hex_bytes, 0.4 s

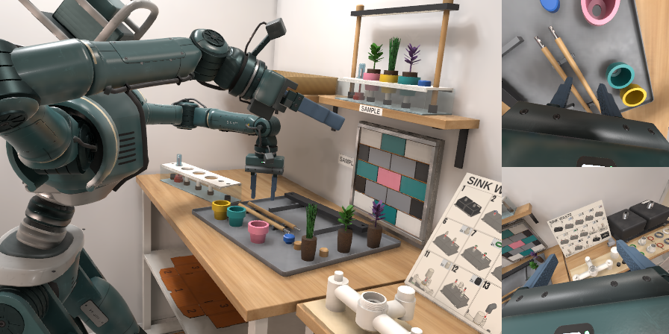R 119 93 755, 90 40 15, 16 0 -99, 110. L 58 417 1364, 0 100 0, -99 0 15, 47. Base. Camera 517, 1 24 97, 100 -5 0

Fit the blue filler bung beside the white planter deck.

800800800800800800000B994EA8D27E980D78D926800800800
